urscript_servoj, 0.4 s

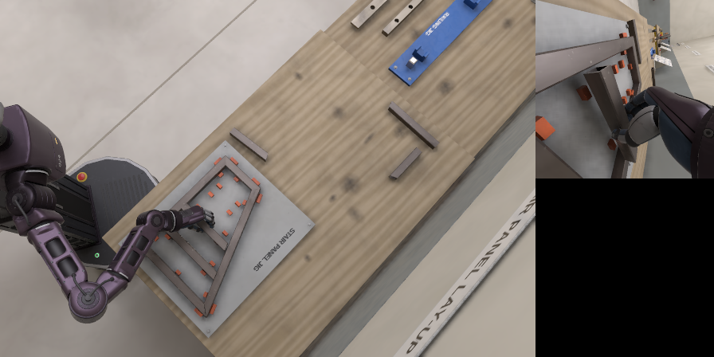R joints 103 76 -125 127 -153 52 -147, 471 -306 901, 30 -48 -82, 84 54 -1, 20, tips 13 23 105, 18 55 106, 3 56 105, -10 52 102, -23 52 92. Torso joints 632. Base. Camera 600 -566 2347, 7 24 -97, 96 -27 0
servoj([1.7964, 1.3218, -2.1770, 2.2111, -2.6687, 0.9113, -2.5581])
rq_move(191)
set_thumb([0.013, 0.023, 0.105])
set_index([0.018, 0.055, 0.106])
set_middle([0.003, 0.056, 0.105])
set_ring([-0.010, 0.052, 0.102])
set_little([-0.023, 0.052, 0.092])
set_torso([0.632])
set_base([0.000, 0.000, 0.0000])

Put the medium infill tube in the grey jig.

servoj([1.7718, 1.2897, -2.1735, 2.1920, -2.6903, 0.9101, -2.5253])
rq_move(239)
set_thumb([0.012, 0.041, 0.099])
set_index([0.018, 0.045, 0.103])
set_middle([0.004, 0.052, 0.104])
set_ring([-0.010, 0.047, 0.100])
